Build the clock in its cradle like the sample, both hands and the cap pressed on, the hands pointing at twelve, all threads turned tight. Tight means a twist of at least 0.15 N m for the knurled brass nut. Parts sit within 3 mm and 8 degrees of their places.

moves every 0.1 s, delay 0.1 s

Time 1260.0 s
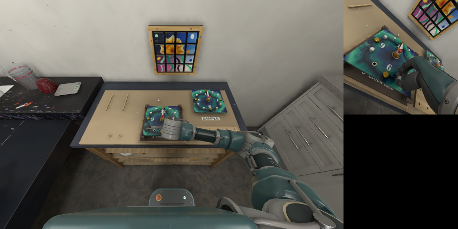C554 R493648332501600500500500600007t515535624i523556625m506559625r490543556l478542550e575608291 E500554

Rt500497500i500503500m500503500
Rt500490500i500511500m500509500r500498503l500498503
Rt500487500i500511500m500509500r500497504l500499503
R499496499t501488500m500505500r500498506l501498506
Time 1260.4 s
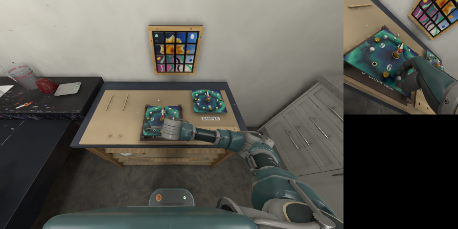C554 R493648332501600500500500600019t515530624i523563625m506565625r490542558l478541552e575608291 E500554

R499492499t501491500l501499503
R499489499t500499500
R499487499t500503500r500500502l500500502e502493505
R499483499t500505500r500500502l500500503
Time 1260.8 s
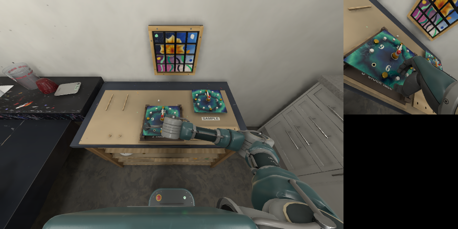C554 R493645332501600500500500600032t515521624i524568625m506568625r490540563l479540556e575607292 E500554

R499480500500500500500r500500502l500500502
R499480499r500500502l500500502
R499481499
R499487499l501500501
